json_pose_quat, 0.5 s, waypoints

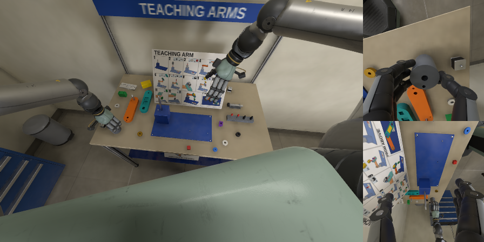R 525 -243 1117, 9 40 -91, -98 22 0, 126, tips 0 -75 145, 23 74 147, 0 74 147, -23 74 147. L 567 308 883, 1 0 -100, 62 79 1, 56, tips 0 39 146, 23 -25 147, 0 -34 147, -23 -26 147. Base. Camera 121 -15 1556, 49 -11 -86, -22 -98 0
{"right": {"position": [0.525, -0.243, 1.117], "rotation": [0.162, -0.612, 0.763, 0.132], "gripper": 0.126, "thumb": [0.000, -0.075, 0.145], "index": [0.023, 0.074, 0.147], "middle": [0.000, 0.074, 0.147], "ring": [-0.023, 0.074, 0.147]}, "left": {"position": [0.567, 0.308, 0.883], "rotation": [0.003, 0.328, 0.945, 0.002], "gripper": 0.056, "thumb": [0.000, 0.039, 0.146], "index": [0.023, -0.025, 0.147], "middle": [0.000, -0.034, 0.147], "ring": [-0.023, -0.026, 0.147]}, "base": [0.000, 0.000, 0.000]}

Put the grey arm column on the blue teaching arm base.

{"right": {"position": [0.525, -0.244, 1.117]}, "left": {"position": [0.567, 0.308, 0.889], "rotation": [0.004, 0.323, 0.946, -0.001], "gripper": 0.038, "thumb": [0.000, 0.014, 0.139], "index": [0.023, -0.014, 0.144], "middle": [0.000, -0.020, 0.145], "ring": [-0.023, -0.013, 0.143]}}
